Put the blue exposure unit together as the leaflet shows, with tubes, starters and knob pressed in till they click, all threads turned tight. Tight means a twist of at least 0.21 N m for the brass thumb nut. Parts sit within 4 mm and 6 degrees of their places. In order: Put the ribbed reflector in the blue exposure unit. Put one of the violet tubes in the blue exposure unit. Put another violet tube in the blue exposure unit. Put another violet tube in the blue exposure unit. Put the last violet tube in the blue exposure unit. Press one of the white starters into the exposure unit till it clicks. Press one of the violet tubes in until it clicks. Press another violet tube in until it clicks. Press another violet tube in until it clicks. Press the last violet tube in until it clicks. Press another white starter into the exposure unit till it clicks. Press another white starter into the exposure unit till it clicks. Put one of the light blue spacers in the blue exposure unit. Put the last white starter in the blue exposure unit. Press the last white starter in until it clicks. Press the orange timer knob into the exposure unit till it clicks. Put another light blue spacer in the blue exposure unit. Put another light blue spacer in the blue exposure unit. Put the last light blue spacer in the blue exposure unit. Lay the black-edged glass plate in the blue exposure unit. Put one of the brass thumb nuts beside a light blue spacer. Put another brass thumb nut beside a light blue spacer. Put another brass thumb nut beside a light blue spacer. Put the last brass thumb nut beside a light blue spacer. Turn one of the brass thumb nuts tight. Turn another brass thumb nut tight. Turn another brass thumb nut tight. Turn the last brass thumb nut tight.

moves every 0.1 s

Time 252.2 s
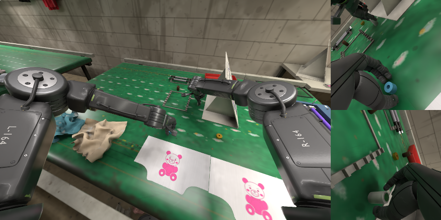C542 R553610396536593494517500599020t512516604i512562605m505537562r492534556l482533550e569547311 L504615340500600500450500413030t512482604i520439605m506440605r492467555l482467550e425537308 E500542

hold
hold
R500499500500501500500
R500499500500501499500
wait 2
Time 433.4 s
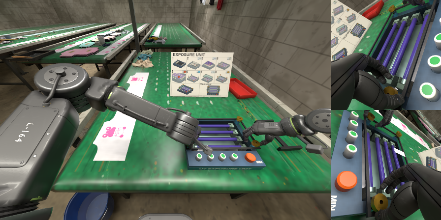C542 R588601316500600500418500557036t506511604i520559605m505560605r492534555l482533550e628555234 L525601318500600499443500418036t522489605i520440605m505440605r492466556l482467550e439536311 E500542

R486499487t508509500 L484500513t491491499i500501500m500502500r500500499
Rt506509499 Lt495483498i499505500m500505499r500500498l500500498
Rt501503500 Lt500483496i499507499m500507498r500500497
Rt499500500 Lt500501500i500498500m500497500r500500501l500501500
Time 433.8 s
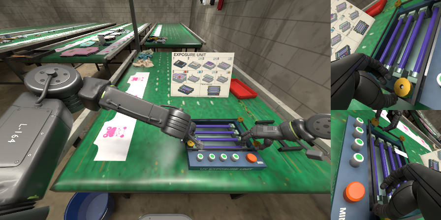C542 R585601313500600500418500557028t514520604i520560605m505561605r492534555l482533550e629555231 L522601321500600500443500418020t513476603i520443605m505444604r492466554l482467549e436536310 E500542

Rt498498500 Lm500495501r500500501l500500501
hold
hold
R511499490 L489499487
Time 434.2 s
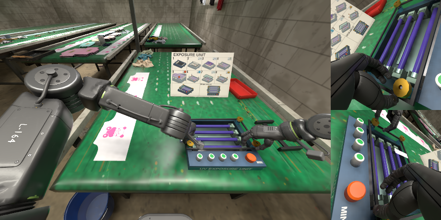C542 R585601313500600500418500557030t513518604i520560605m505561605r492534555l482533550e629555231 L522601321500600500443500418029t513481604i520440605m505440605r492466555l482467550e436536310 E500542

R522499484 L483498476
R525498492 L492498472
R521498508 L508498476
R520499521m500499500 L521500478e528497503
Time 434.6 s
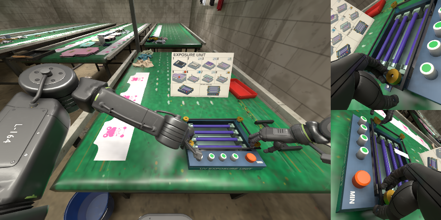C542 R592601310500600500418500557032t513518604i520560605m506564606r492534555l482533550e628555228 L519601315500600500443501417032t513482604i519435605m505439605r492466555l482467550e435536310 E500542

R520500526m499495499 L526500480i501508499
R504500523m499493498 L526500494i500510500
R484500518i499493499m500498499 L521499512500501500500i500506500m501508499
R474499505 L506499522i500501500m500506499
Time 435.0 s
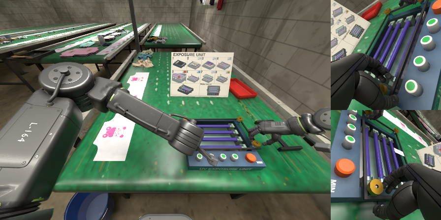C542 R594601319500600500418500557030t513518604i520561605m505560605r492534555l482533550e628555235 L528601312500600500443500418030t513482604i520441605m505438605r492466555l482467550e443536311 E500542

R475499492500500500500i500499500m500501501 L489500522i500499500m500502500
R478499481i500501500 L479500519i500498500
R482499476t503503500 L475500516t496498500m500499500
R496499473t508507500e498504476 L472500502t494495500e476497496
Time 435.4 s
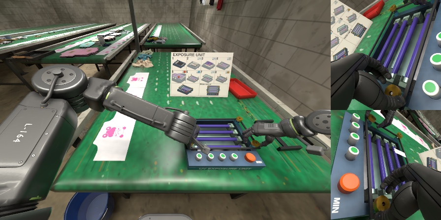C542 R587601315500600500418500557038t507510604i520560605m505561605r492534555l482533550e628555233 L524601318500600500443500418038t520490605i520440605m505440605r492466555l482467550e437537311 E500542

R512499477t508510500 L473500487t493490500
R521500491t503504500 L490500478t496494500
R522500507t500501500 L510499477t498498500
R521500519t498499500 L522499478t499500500
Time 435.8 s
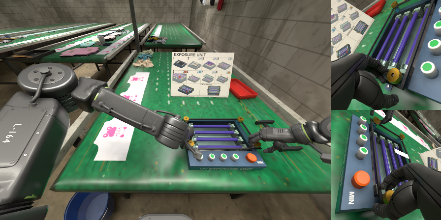C542 R592601311499600500418500557031t514519604i520561605m506565606r492534555l482533550e629556228 L520601314500600501443501418032t512481605i519434606m505439605r492466555l482467550e435535310 E500542

R520500525m499495499 L527500479
R503500524m499493498 L526500494i501509499
R484499519i498493499m500497499 L521500512m501507499e518502501
R474499505 L506499522i500501500m501506499
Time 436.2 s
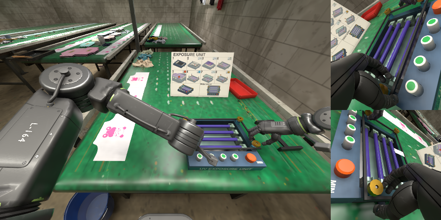C542 R595601318499600499418500557030t513518604i520562605m505560605r492534555l482533550e628555235 L527601311500600500443500418030t512481605i520440605m505437606r492466555l482467550e443536311 E500542

R475498491i500499500m500501500 L489499521m500502500
R479499481 L479499518m499500500
R482499476t504502500 L475499516m500499500
R496499474t509507500 L472500503m500499500
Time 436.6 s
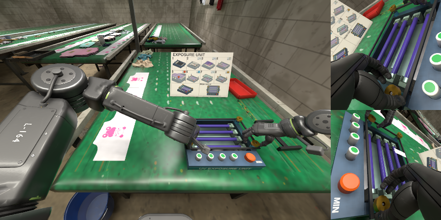C542 R588601316500600500418500557037t505511604i520560605m505560605r492534555l482533550e628555233 L525601317500600500443500418036t521489605i520440605m505440605r492466555l482467550e437536311 E500542

R512499477t508510500 L473500487t491490499
R522499491t503504500 L490500478
R522499507t500501500 L510499476t500499499e518495501
R521499519t499499500 L522499478t501501500
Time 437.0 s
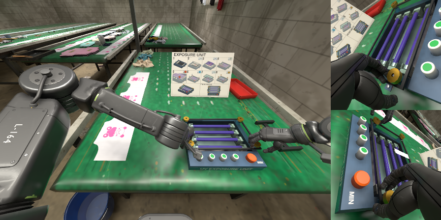C542 R593601311500600500418500557031t514519604i520560605m506565606r492534555l482533550e629555228 L520601314500600501443501418032t511481604i519434606m505439605r492466555l482467550e435536310 E500542

R520500525m499495500 L527500479
R503500523t499499500m499493499 L526500494i500509499
R484499519i498493499m500498500 L521500512i500505499m501507499
R474499505i499495500 L506499522i500501500m501506499
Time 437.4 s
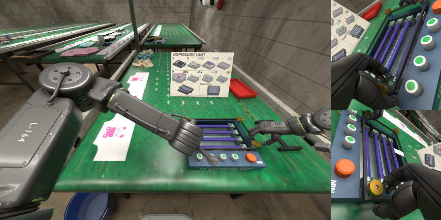C542 R594601319499600500418500557029t513518604i520561605m505560605r492534555l482533550e628555236 L528601312500600500443500418030t512482605i520440605m505438605r492466555l482467550e443536311 E500542

R475499492i500499500m500501500 L489499522i500499500m500502500
R479499481 L479499518m500500499
R482499476i500501500 L475500516m500499500
R495499473t508507500e498504476 L472500502t492494499m500499500e477496496
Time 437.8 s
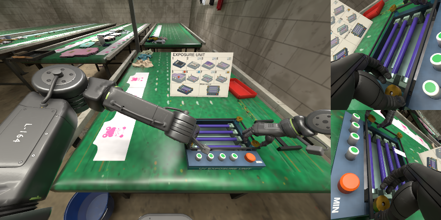C542 R587601315500600500418500557037t508511605i520560605m505560605r492534555l482533550e628555233 L524601318500600500443500418038t519490605i520440605m505440605r492466555l482467550e437537311 E500542

R512499477t508510500e497505473 L473500487t491489499e481495496
R522499491t503504500 L490500477
R522500507t500501500 L510499476t499499500
R521500519t498499500 L522499478t501501500
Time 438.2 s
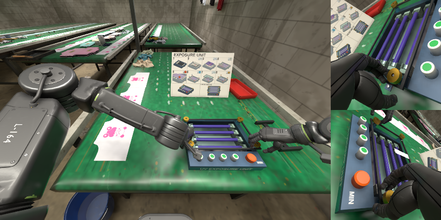C542 R593601311500600500418500557031t514519605i520560605m506565606r492534555l482533550e629556228 L520601314500600501443501418031t511480604i519434606m505439605r492466555l482467550e435536310 E500542

R520500525 L527500479
R503500524t499499500m499493499 L526500494i501510499
R484499519i499493499m500498500 L521500512m501508499
R474499505i499495499 L506499522i500501500m500506499
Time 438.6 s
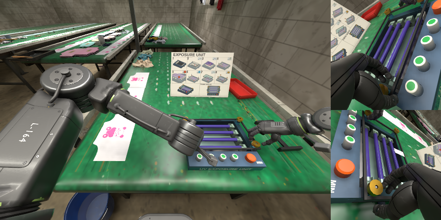C542 R594602319499600499418500557029t513518604i520561605m505560605r492534555l482533550e628556236 L528601312500600500443500418030t512482604i520441605m505438605r492466555l482467550e443537311 E500542

R475499492i500498500 L489500522m500501499e486500499
R479499481i500501500m500501500 L479499519m500499500
R482499476 L475499516i500499500
R495498473t509507500 L472499502
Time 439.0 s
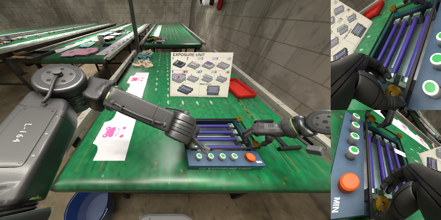C542 R587601315500600500418500557037t507511605i520560605m505560605r492534555l482533550e628556234 L524601318500600500443500418038t519490605i520440605m505439605r492466555l482467550e437536311 E500542

R512498476t508510500 L473500487t491489499
R522499491t503504500 L490500478t497494499
R523500507t500501500 L510499476t500499500
R521500520t498499500 L522499478e529497503
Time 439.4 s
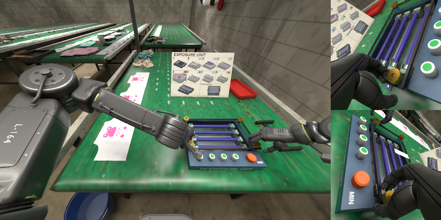C542 R593601311500600500418500557031t514519605i520561605m506565606r492534555l482533550e629556228 L520601314500600501443501418032t511481604i519434606m505439605r492466555l482467550e435536310 E500542

R519501525m499495499 L527500479i501506500e532498503
R503500524t499499500i499497500m499493499 L526500494i500510499e526500502
R484499518i499493500m500498500 L521500512m501508499e517503501
R474498505 L506499522i500501500m500506499
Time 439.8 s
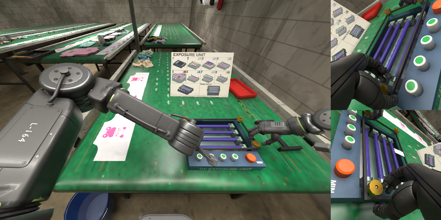C542 R594601319499600499418500557029t513518605i520561605m505560605r492534555l482533550e628555236 L528601312500600500443500418030t512482604i520441605m505438605r492466555l482467550e443536311 E500542

R475499492i500499500 L489499522m500502499
R479499481 L479499519
R482499476i500501500 L475499516i500499500m500499500
R495499473t509506500 L472500502
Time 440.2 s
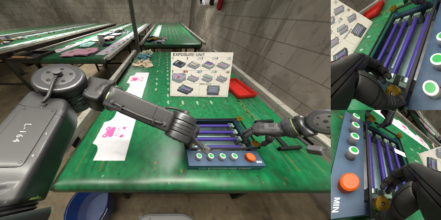C542 R587601315500600500418500557037t507511605i520560605m505560605r492534555l482533550e628555233 L524601318500600500443500418038t521490605i520440605m505440605r492466555l482467550e437536311 E500542

R511499477t509510500 L473500487t490490499
R522499491t503504500 L490500478
R523499507t500501500 L510499476t499498500e516496502
R522500519t498499500 L522499477t501500500e529496503
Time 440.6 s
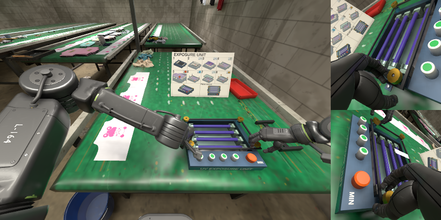C542 R592601311500600500418500557031t514519605i520561605m506565606r492534555l482533550e629555228 L520601314500600501444501417031t511481604i518435606m505440605r492466555l482467550e435536310 E500542

R520500525 L527500479e532498503
R504500524m499493498 L527500494t501501500i501510499e527501502
R485499518i498494499 L525500510i500509499
R475499505m500500499 L508499520i500503500m501506499
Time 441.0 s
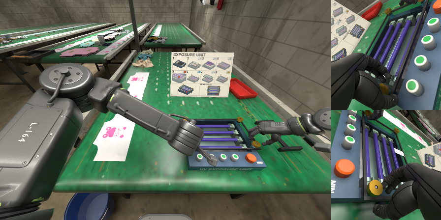C542 R594602319499600499418500557029t513518605i520561605m505559605r492534555l482533550e628555235 L528601312500600500443500418030t513482604i519440605m505438605r492466555l482467550e443536311 E500542

R477499493i500499500m500501500 L490499519i501499500m500501500
R490499486 L482499507
R501499484e498503485 L483499496
R504499489t506505500e498503489 L488500493t494500500
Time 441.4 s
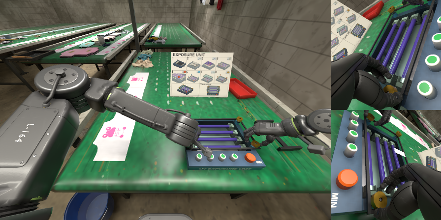C542 R590601316500600500418500557032t510515605i520560605m505560605r492534555l482533550e628555234 L525601315500600500443500418031t518483605i520440605m505440605r492466555l482467550e439537311 E500542

Re499503495 Lt493499500
R501499498t503503500
Lt498500500
Rt501503499
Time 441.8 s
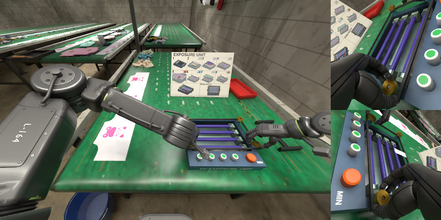C542 R591601315500600500418500557029t514518605i520560605m505560605r492534555l482533550e628556232 L524601315500600500443500418030t512482605i520439605m505440605r492466555l482467550e438536311 E500542

Rt500502499 Lt501500500
Rt499505500i500495500m500496501 Lt501495500i500504500m500505500
Rt498499500
Ri500495500m500495500 Lt500495500m500505500
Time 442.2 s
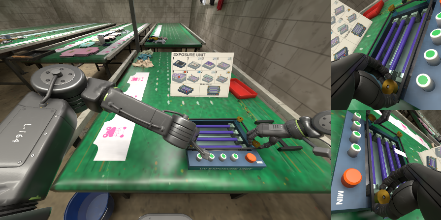C542 R591601315500600500418500557024t514519605i520556605m505557606r492534555l482533550e628556232 L524601314500600500443500418024t512480605i520443605m505443605r492466555l482467550e438536311 E500542

Ri500494500m500494500 Lt500501500i500504500m500505500
Ri500495500m500494500 Lt500501500i500504501m500501500
Rm500499500
Rt500511498i499495498m500495497r500500499l500500499 Lt501492499i499501500m500503499
Rt502523494i498490496m500491495r500500497l500500498 Lt502482495i498506497m500509496r500500498l501500498
